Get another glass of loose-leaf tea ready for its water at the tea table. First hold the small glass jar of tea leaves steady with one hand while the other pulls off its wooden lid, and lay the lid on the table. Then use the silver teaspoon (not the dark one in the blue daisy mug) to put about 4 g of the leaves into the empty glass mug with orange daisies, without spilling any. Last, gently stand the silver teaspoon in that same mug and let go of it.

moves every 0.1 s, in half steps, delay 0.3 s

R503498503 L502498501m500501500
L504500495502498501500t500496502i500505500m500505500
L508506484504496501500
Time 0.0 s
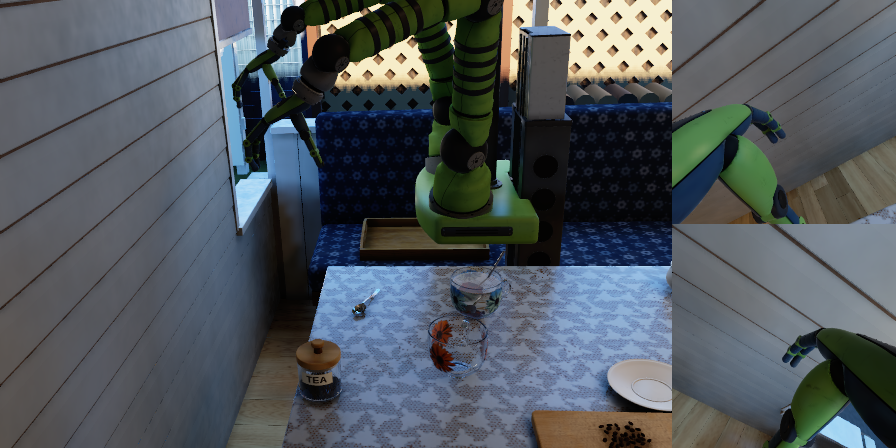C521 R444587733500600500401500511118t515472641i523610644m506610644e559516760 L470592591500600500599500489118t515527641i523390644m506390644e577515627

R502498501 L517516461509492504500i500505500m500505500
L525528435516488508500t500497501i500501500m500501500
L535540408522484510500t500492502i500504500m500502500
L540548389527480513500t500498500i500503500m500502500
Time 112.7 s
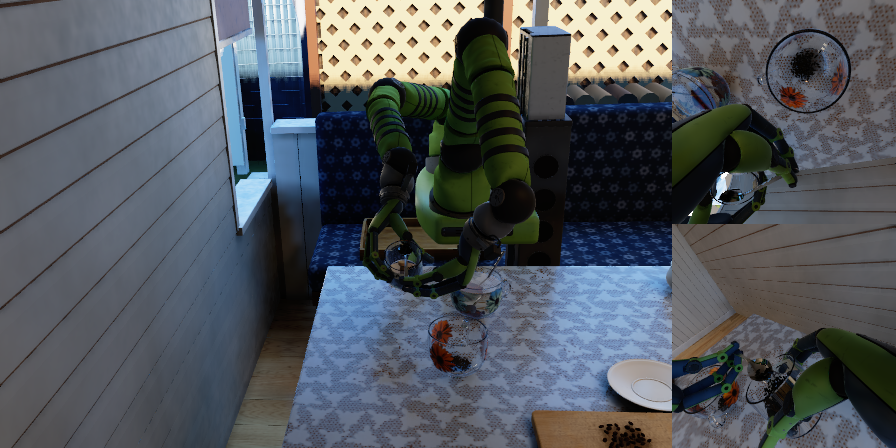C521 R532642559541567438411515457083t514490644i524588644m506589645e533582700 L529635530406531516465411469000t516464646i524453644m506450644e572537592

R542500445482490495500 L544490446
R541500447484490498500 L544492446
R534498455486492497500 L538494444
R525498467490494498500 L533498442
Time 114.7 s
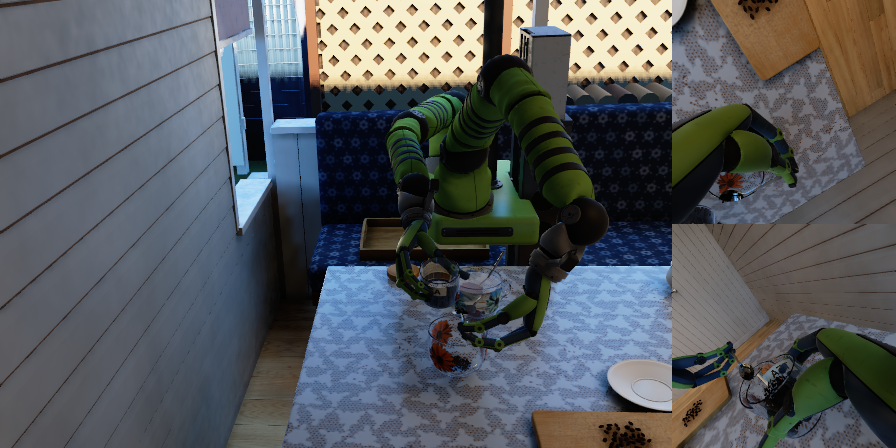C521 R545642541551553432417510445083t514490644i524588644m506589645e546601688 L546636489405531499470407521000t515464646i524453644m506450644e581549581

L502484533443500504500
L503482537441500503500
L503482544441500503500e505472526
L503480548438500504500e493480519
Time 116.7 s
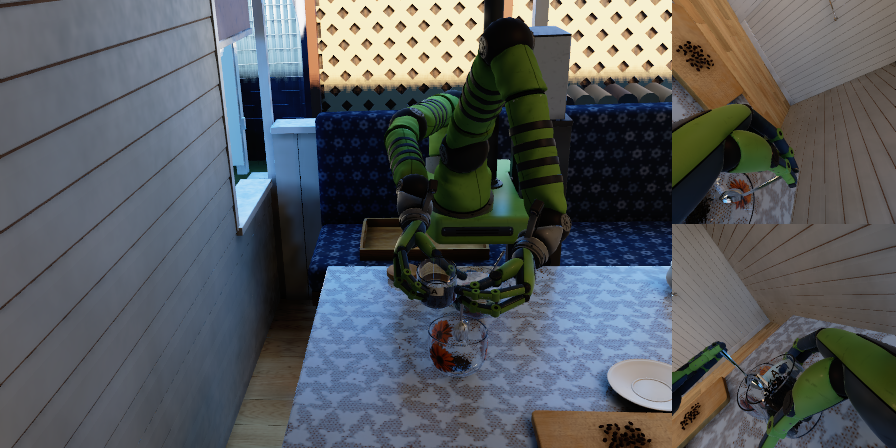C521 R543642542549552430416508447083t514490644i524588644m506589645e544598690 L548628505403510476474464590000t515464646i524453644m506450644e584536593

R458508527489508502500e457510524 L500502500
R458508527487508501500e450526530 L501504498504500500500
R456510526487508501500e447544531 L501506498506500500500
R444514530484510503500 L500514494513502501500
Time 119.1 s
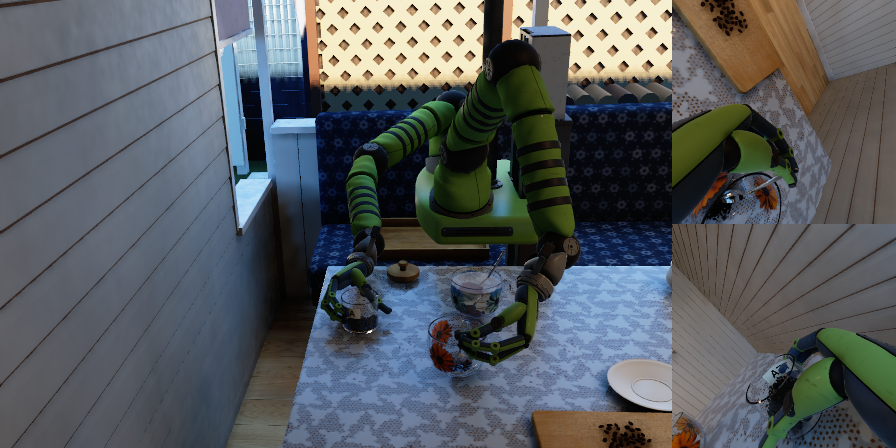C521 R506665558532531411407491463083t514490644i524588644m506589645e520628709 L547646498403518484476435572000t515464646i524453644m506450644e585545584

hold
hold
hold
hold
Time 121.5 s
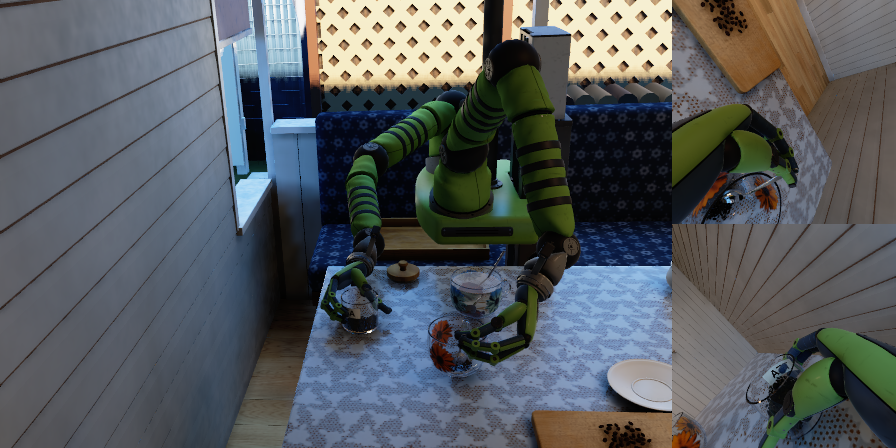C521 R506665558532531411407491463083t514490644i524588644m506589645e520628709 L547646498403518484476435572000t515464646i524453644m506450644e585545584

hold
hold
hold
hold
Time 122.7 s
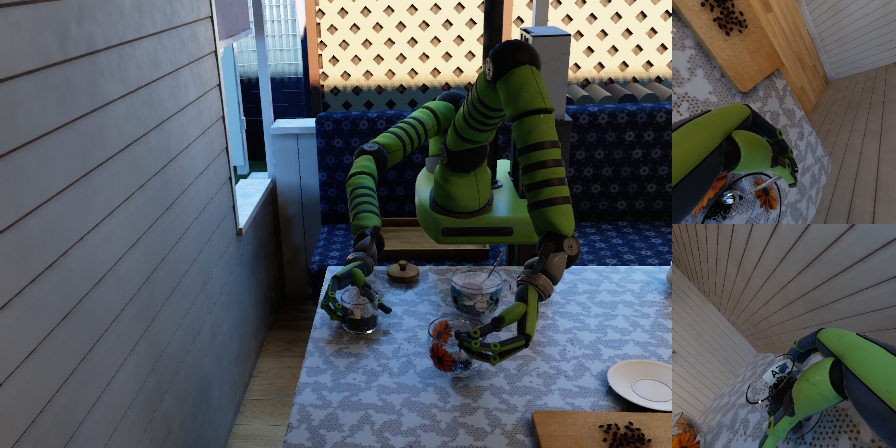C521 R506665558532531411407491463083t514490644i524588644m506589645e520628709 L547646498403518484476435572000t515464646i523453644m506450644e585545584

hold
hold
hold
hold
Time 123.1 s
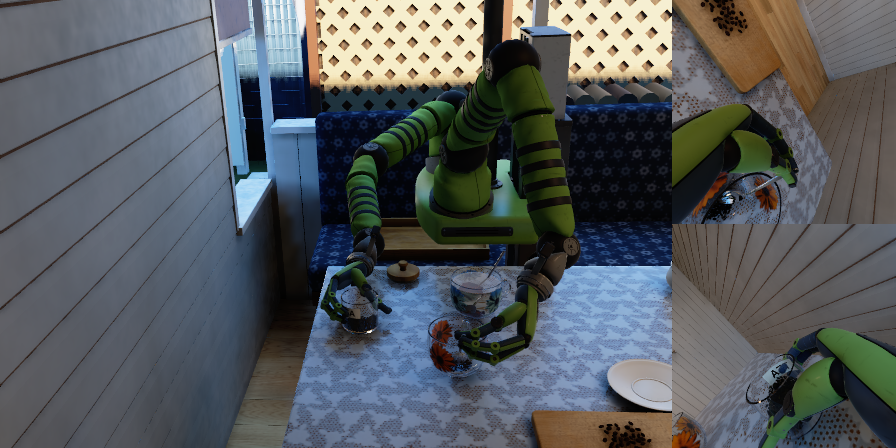C521 R506665558532531411407491463083t514490644i524588644m506589645e520628709 L547646498403518484476435572000t515464646i523453644m506450644e585545584

hold
hold
hold
Rt503530505
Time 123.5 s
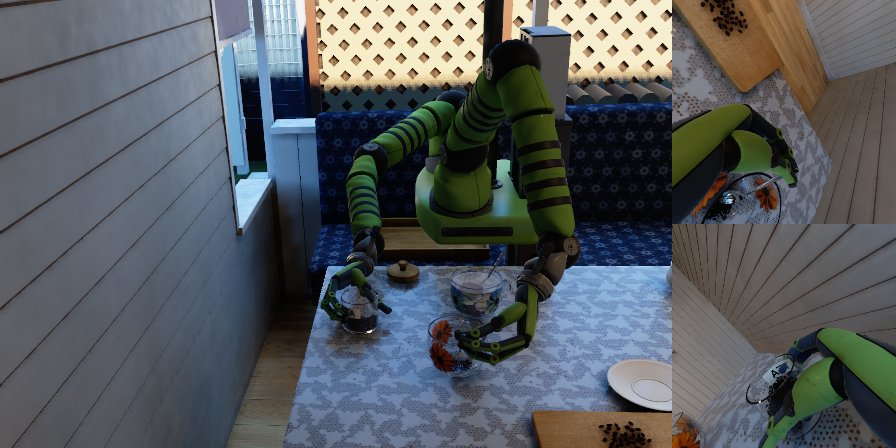C521 R506665558532531411407491463083t514490644i524588644m506589645e520628709 L547646498403518484476435572000t515464646i523453644m506450644e585545584

hold
hold
hold
hold
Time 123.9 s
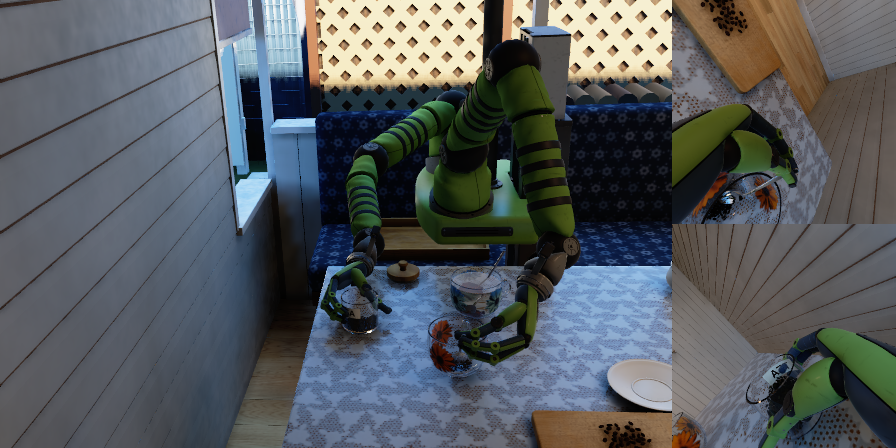C521 R506665558532531411407491463083t514490644i524588644m506589645e520628709 L547646498403518484476435572000t515464646i523453644m506450644e585545584

hold
hold
hold
hold
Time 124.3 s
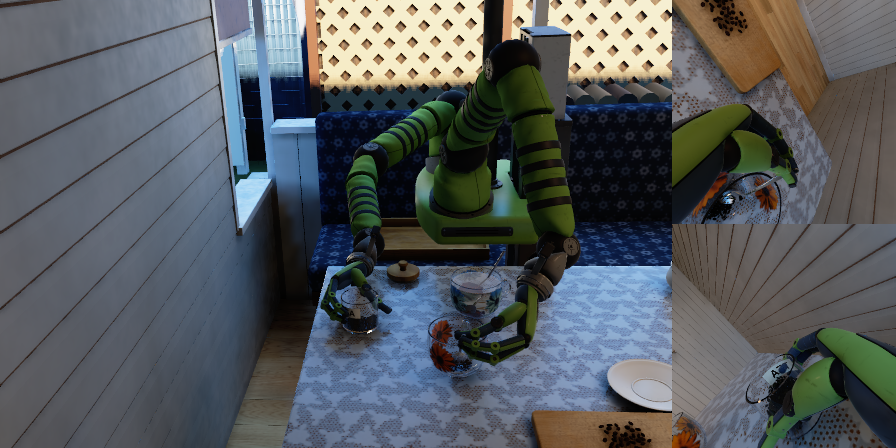C521 R506665558532531411407491463083t514490644i524588644m506589645e520628709 L547646498403518484476435572000t515464646i523453644m506450644e585545584

hold
hold
hold
hold
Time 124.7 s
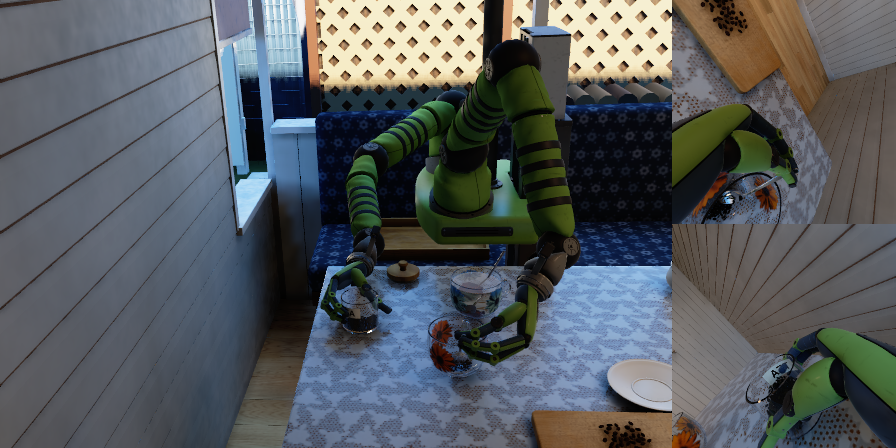C521 R506665558532531411407491463083t514490644i524588644m506589645e520628709 L547646498403518484476435572000t515464646i523453644m506450644e585545584

hold
Rt501530505
hold
hold
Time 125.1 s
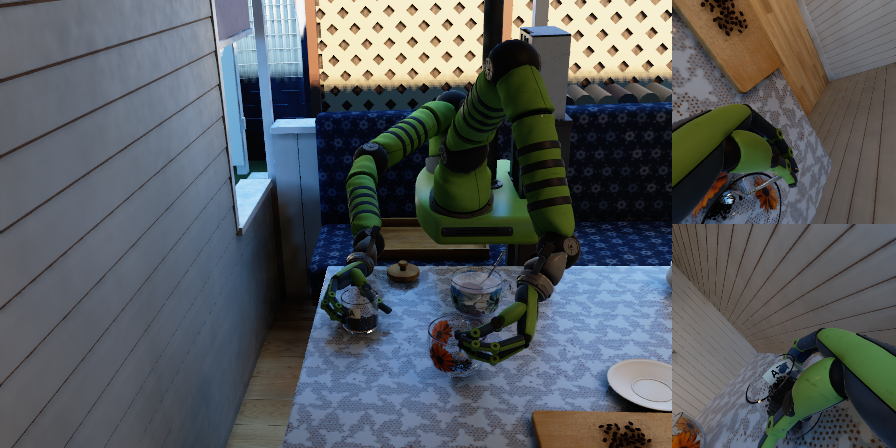C521 R506665558532531411407491463083t514490644i524588644m506589645e520628709 L547646498403518484476435572000t515464646i523453644m506450644e585545584

hold
hold
hold
hold
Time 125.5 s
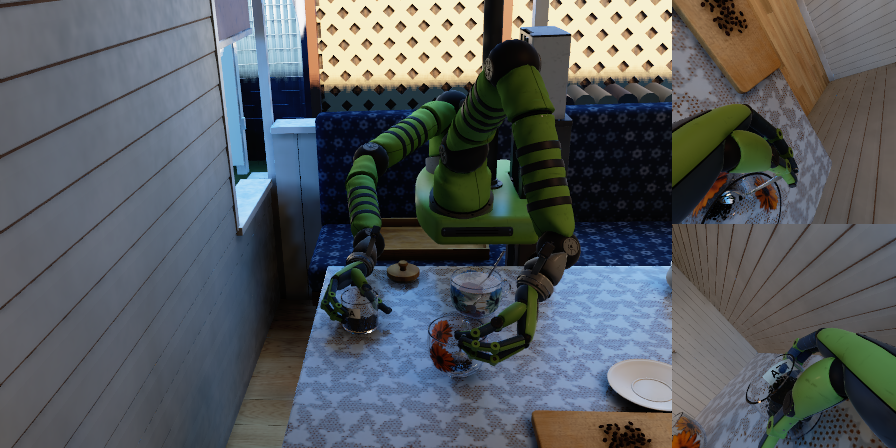C521 R506665558532531411407491463083t514490644i524588644m506589645e520628709 L547646498403518484476435572000t515464646i523453644m506450644e585545584

hold
hold
hold
hold
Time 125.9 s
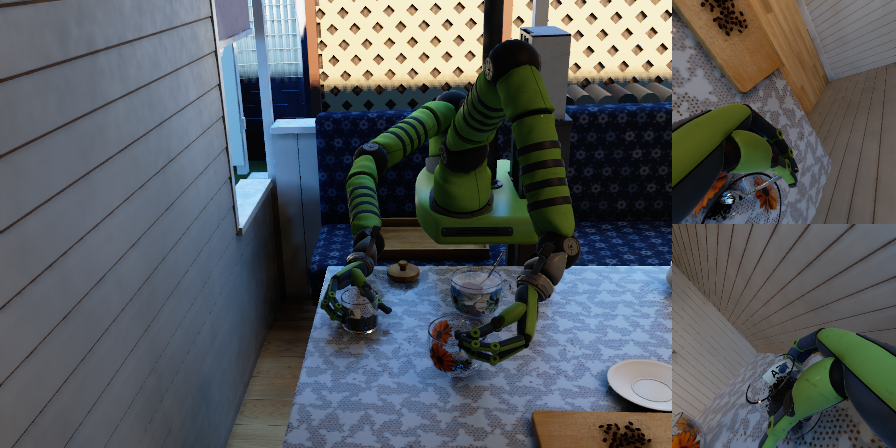C521 R506665558532531411407491463083t514490644i524588644m506589645e520628709 L547646498403518484476435572000t515464646i523453644m506450644e585545584

Lt503482498i496513493m500506498
hold
hold
hold
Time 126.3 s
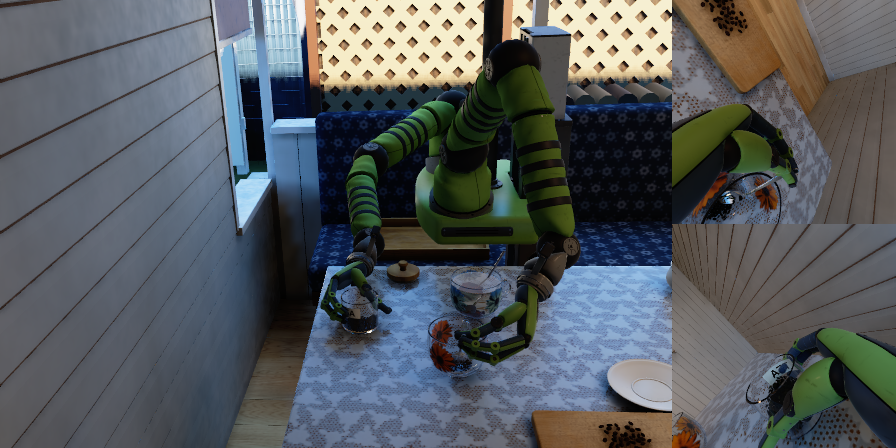C521 R506665558532531411407491463083t514490644i524588644m506589645e520628709 L547646498403518484476435572000t515464646i523453644m506450644e585545584

hold
hold
Rt501518505i499483498m500489498 L502498501t502489499i499508496m500504498
Rt500503502i500497500m500498500e503494499 Lt500498500i500501500m500501500
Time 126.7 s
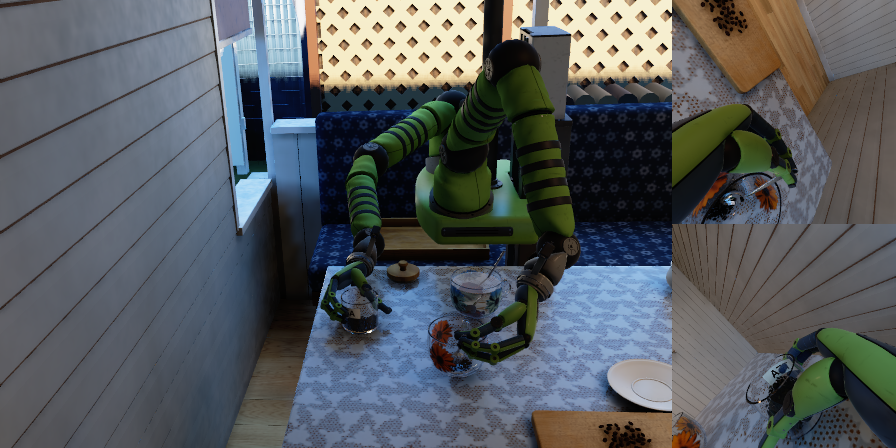C521 R506665558532531411407491463083t514490644i524588644m506589645e520628709 L547646498403518484476435572000t515464646i522452644m506450645e585545584

R500496504t500499502i500501500m500501500e501490498 L504498501t500501500i500499500m500499500
R500496504t500498499i500502500m500502500e501486496 Lt500501500i499498500m500498500
R500496504t501500499i500503500m500503500e501490496 L506496502t500502500i499498499m500498499
R500498504t500495497i500504500m500504500e501496498 Lt500503501i500498500m500497500
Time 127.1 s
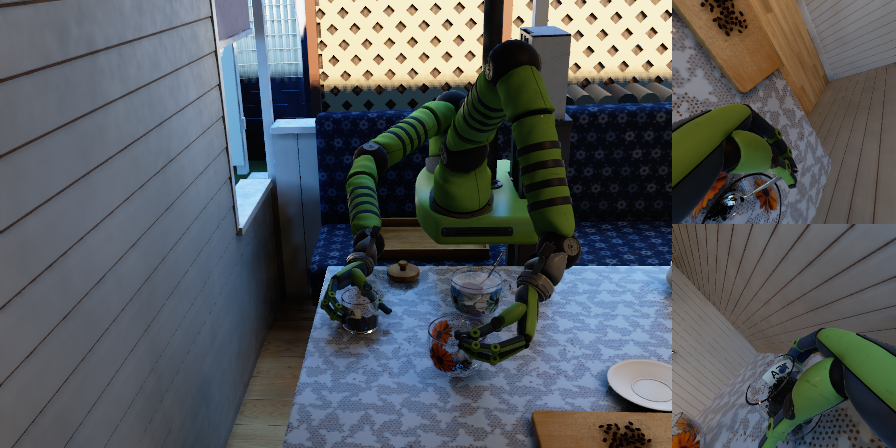C521 R506665558532531411407491463084t513489646i524588644m506589645e520627709 L547647498403518484476435572000t514466646i522451645m506449645e585546584

R500498504t501494499i500511500m500510500 L506498502t501509501i500492500m500493500
R500498504t501486497i500514499m500513499 Lt501515501i501487500m500489500
R500498504 L505496504t500518499i501483499m500485499
R500496506t501494499m500505499 Lt500519498i501483499m500484499
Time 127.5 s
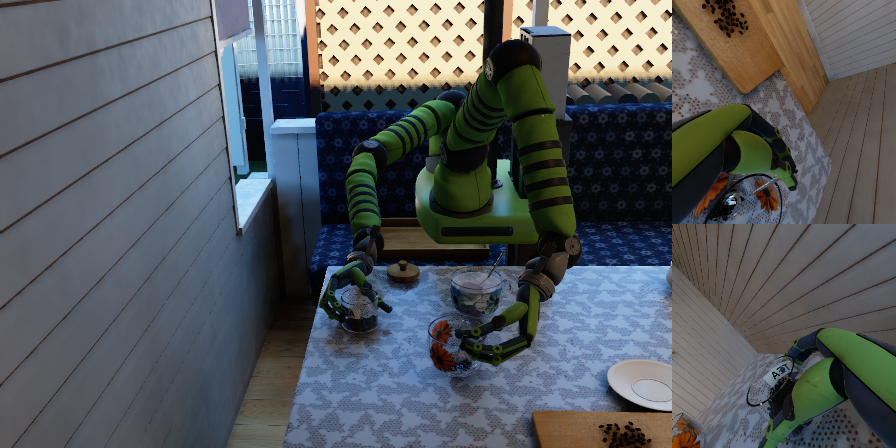C521 R506665558532531411407491463094t514485644i524594644m506594645e519626709 L548646498403518484476435572008t514469647i522448644m506445645e585546584

R497494514t500501501i499501500 Lt500519498i501483500m500483500
R493490525 L506496502t500519498i500482501m500483500
R486484544 L516494504t500519497i500482500m500482500
R480476559 L529490507t500517500i500482500m500482500
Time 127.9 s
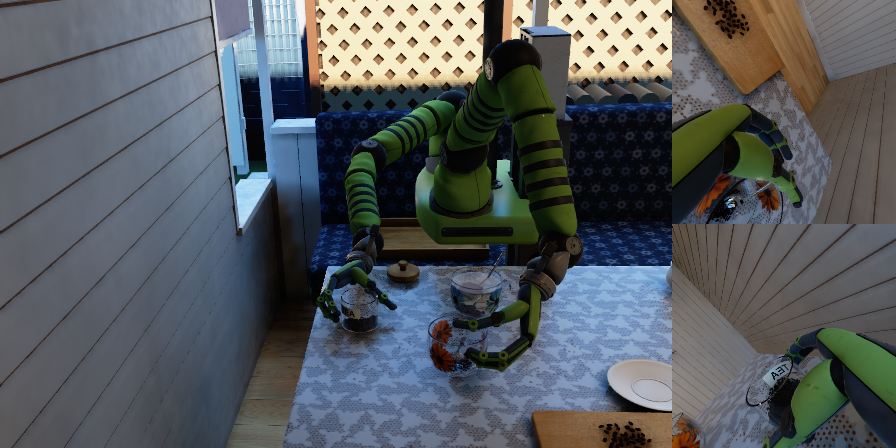C521 R506665559532531411407491463114t515476642i524605643m506604644e518626710 L548646498403518484476435572050t515491646i523427643m506426644e586545584

R476466570 L540484509500502500500t500516499i500484500m500483500
R475454572 L541474509498504499500i500489500
R478440569 L539458510493510495500t500509497
R478426564 L531438514489516494500e493478519
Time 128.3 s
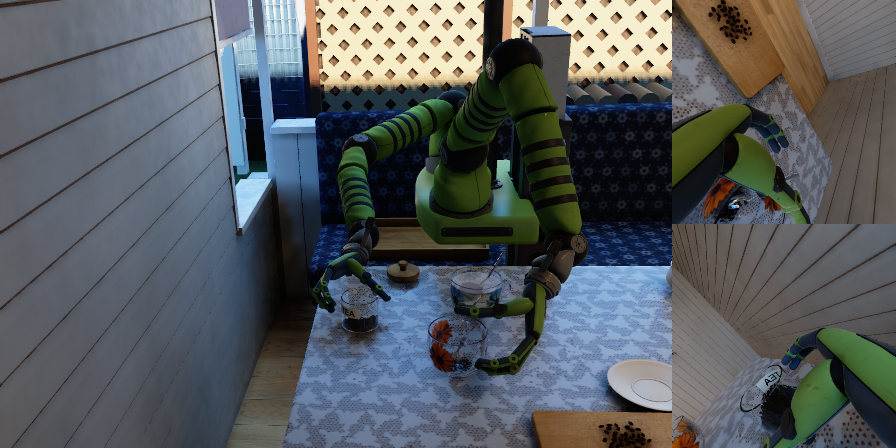C521 R503661569532531410407491464112t515478643i523604644m506604644e510622719 L552645499403518485476435572094t515512646i523404644m506404644e587545585

R478418564 L521422517484522492500
R477414566 L511414521480528490500t500500499
R477416572 L496424528475534486500t500499500
R475422576 L481442538473540486500
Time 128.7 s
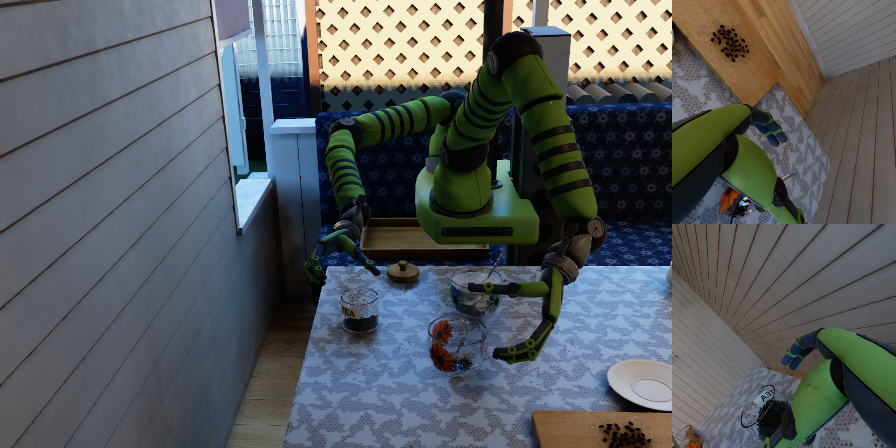C521 R498649580532531410407491464112t515478643i523604644m506604644e502610731 L558636502403521492480440577107t515521643i523399644m506398644e586541588

R474432574 L462464550470546484500
R478444564 L448480557466550483500
R486458548 L440490563465552480500
R492472533 L435496565465550480500
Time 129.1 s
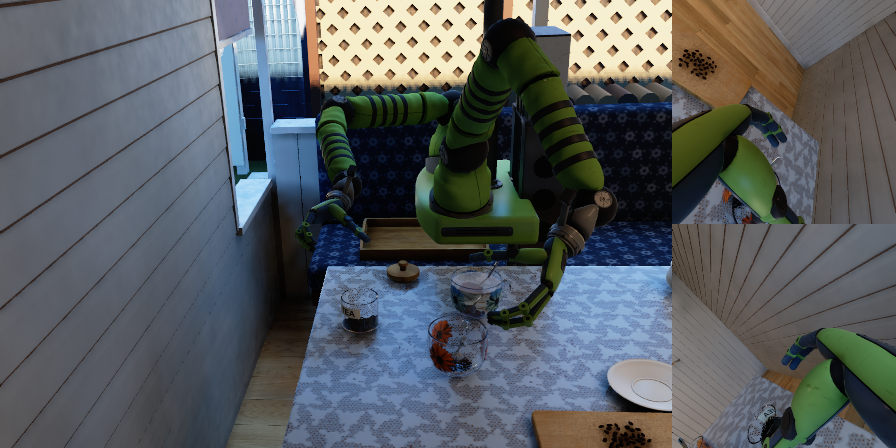C521 R494635594532531410407491464112t515478643i523604644m506604644e497597745 L556625509405530510496454589107t515520643i523399644m506398644e584536593

R495484518 L432502566467550481500
L433508564466548483500
R501496503 L431520564470546484500
L430532561470544484500
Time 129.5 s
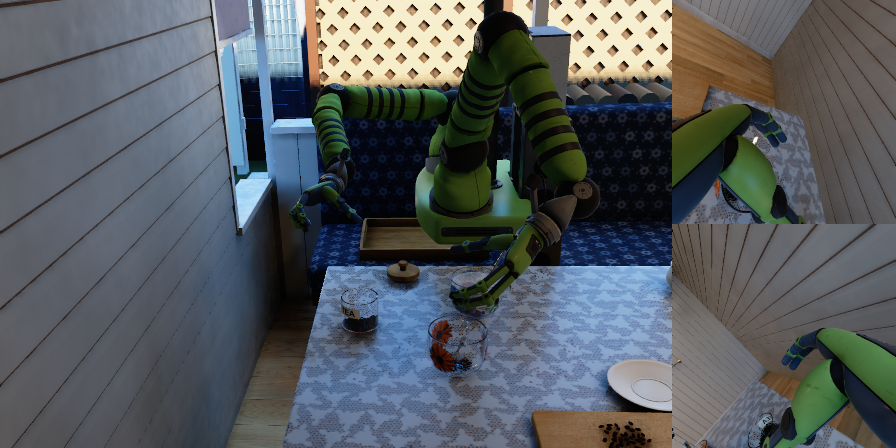C521 R491630600532531411407491464112t515478643i523604644m506604644e495591751 L545625521416546531520474594106t515520643i523399644m506398644e581532597

L427542562472542483500
L426546560472540485500
L425548561473538486500
L428548560473538486500
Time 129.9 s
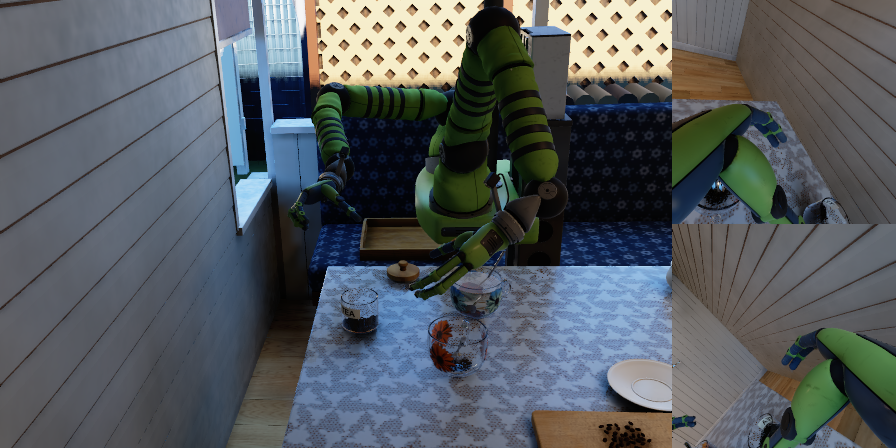C521 R491629601532531411407491463112t515478643i523604644m506604644e495591752 L532632533432561542545489589106t515520643i523399644m506398644e577531599

L434544556477534487500
L443538549479530488500
L458528538484522492500
L471518525489516494500
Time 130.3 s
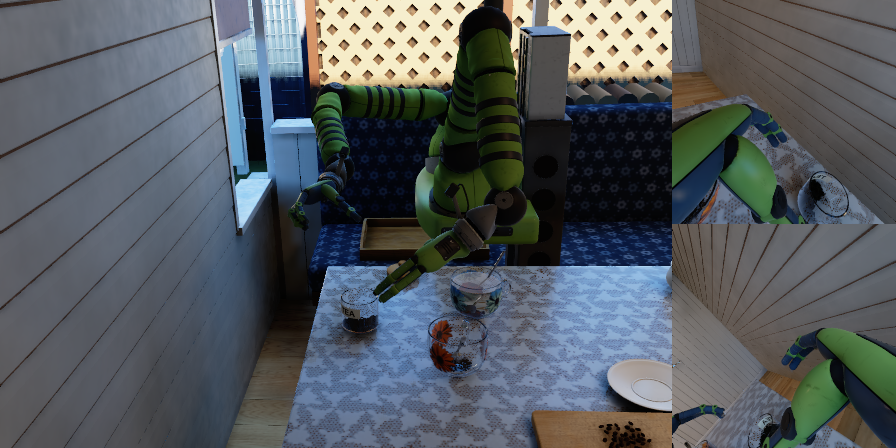C521 R491629600532531411407491463112t515478643i523604644m506604644e495591752 L520642544449573545564497577106t515520643i523399644m506398644e574531599

L486508514
L495502507498504499500
hold
hold
